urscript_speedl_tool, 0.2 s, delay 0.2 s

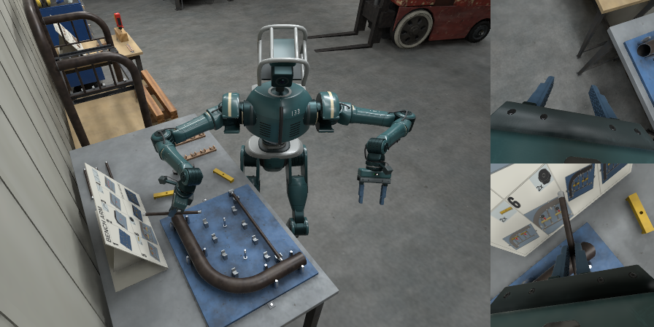R -295 980 821, -47 88 -2, -4 0 100, 12. L 469 949 842, -6 83 -55, -100 -1 9, 68. Base. Camera 1100, -1 67 75, 100 1 0

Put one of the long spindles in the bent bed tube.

speedl(in_tool([-0.196, -0.105, -0.099, 0.31, 0.03, -0.55]), a=5) # right
rq_move(254) # right
speedl(in_tool([0.000, 0.000, 0.000, 0.00, 0.00, 0.00]), a=5) # left
rq_move(99) # left
set_base([0.000, 0.000, 0.00])
